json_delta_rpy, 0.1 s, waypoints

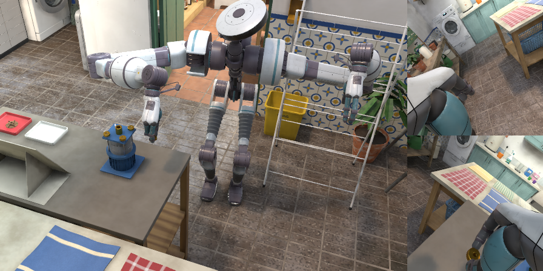R 681 -271 178, 1 0 -100, 100 -3 1, 9, tips 21 38 153, 23 80 154, 8 55 79. L 416 527 258, 0 0 -100, -100 0 0, 119, tips 21 14 152, 30 -130 154, 6 -130 154. Base. Camera 1956 128 1253, -77 -11 -63, -17 98 4

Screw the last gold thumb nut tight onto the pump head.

{"right": {"position": {"x": -2.9, "y": -41.1, "z": 40.0}, "rotation": {"roll": 0.1, "pitch": 0.3, "yaw": -2.1}, "grip": 0.00, "thumb": {"thumb_x": 1.0, "thumb_y": 13.5, "thumb_z": -3.5}, "index": {"index_x": 1.9, "index_y": -13.0, "index_z": -3.5}, "middle": {"middle_x": 0.0, "middle_y": 0.2, "middle_z": -0.4}}, "left": {"position": {"x": -0.3, "y": -0.1, "z": -0.2}}, "base": {"forward": 0.2, "left": 0.0, "turn_left": 0.0}}
